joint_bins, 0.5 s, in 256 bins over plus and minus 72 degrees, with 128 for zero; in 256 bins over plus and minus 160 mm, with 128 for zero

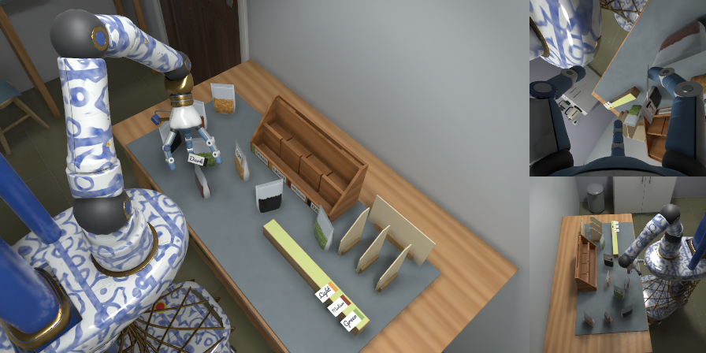R joints -50 26 -21 116 -8 71 31, 329 93 227, -31 -49 -82, 95 -7 -32, 115, tips 0 -58 147, 48 28 147, -71 41 147. Torso joints 566. Base. Camera 0 -577 1078, 41 46 -79, 74 -67 0

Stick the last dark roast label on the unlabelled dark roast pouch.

121 144 131 102 154 144 155 208 128 128 128 131 129 127 130 127 128 127 128 128 128
